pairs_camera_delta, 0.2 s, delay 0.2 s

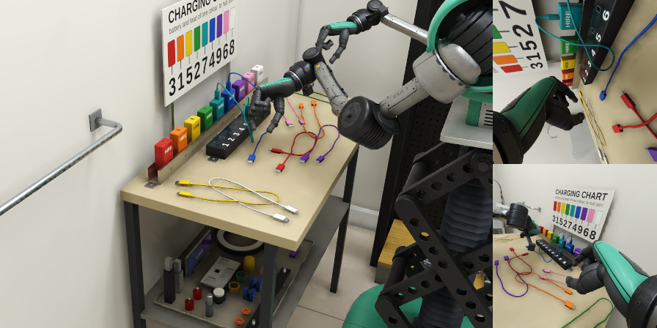R 238 -321 1746, -34 94 -8, -89 -35 -30, 14, tips 15 27 124, 15 67 126, 6 44 74, -10 40 66, -22 39 60. L 39 -94 1481, -21 91 -35, 97 15 -19, 14, tips 15 -26 124, 16 -67 125, 6 -44 74, -10 -40 66, -22 -39 59. Base. Camera 744, 4 -87 -50

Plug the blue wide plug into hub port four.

R: position x=+1 y=+0 z=+0 thumb thumb_x=+0 thumb_y=+0 thumb_z=+0 index index_x=+0 index_y=+0 index_z=-1 middle middle_x=+0 middle_y=+0 middle_z=+1 ring ring_x=+0 ring_y=+0 ring_z=-1 little little_x=+0 little_y=+0 little_z=+0 | L: position x=-23 y=+28 z=+11 rotation rx=-0.4 ry=-1.2 rz=-0.4 grip=+1 thumb thumb_x=+0 thumb_y=+0 thumb_z=+0 index index_x=+0 index_y=+0 index_z=+0 middle middle_x=+0 middle_y=+0 middle_z=+0 ring ring_x=+0 ring_y=+0 ring_z=+0 little little_x=+0 little_y=+0 little_z=+0 | base forward=+0 left=+0 turn_left=+0.0
